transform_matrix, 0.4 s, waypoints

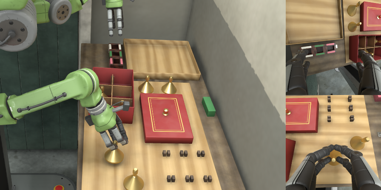R 368 -177 872, 48 -1 -88, 0 -100 1, 0, tips 19 -4 147, 18 8 147, -18 15 146, -18 -14 147. L 378 396 959, 14 -28 -95, -12 -96 27, 126, tips 18 74 147, 18 -74 147, -18 -74 147, -18 74 147. Base. Camera 262 -1077 1762, 14 78 -61, 99 -9 11
right matrix: 0.876 -0.002 0.482 0.368 0.001 -1.000 -0.006 -0.177 0.482 0.005 -0.876 0.872; gripper: 0.000; thumb: 0.019 -0.004 0.147; index: 0.018 0.008 0.147; middle: -0.018 0.015 0.146; ring: -0.018 -0.014 0.147
left matrix: 0.982 -0.120 0.144 0.378 -0.075 -0.956 -0.284 0.396 0.172 0.268 -0.948 0.959; gripper: 0.126; thumb: 0.018 0.074 0.147; index: 0.018 -0.074 0.147; middle: -0.018 -0.074 0.147; ring: -0.018 0.074 0.147
base: 0.000 0.000 0.000

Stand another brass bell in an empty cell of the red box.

right matrix: 0.829 -0.317 0.460 0.343 -0.275 -0.948 -0.159 -0.053 0.487 0.005 -0.873 0.948; thumb: 0.019 0.000 0.145; index: 0.018 0.003 0.144; middle: -0.018 0.010 0.145; ring: -0.018 -0.009 0.145
left matrix: 0.982 -0.120 0.144 0.378 -0.075 -0.956 -0.284 0.396 0.172 0.268 -0.948 0.958
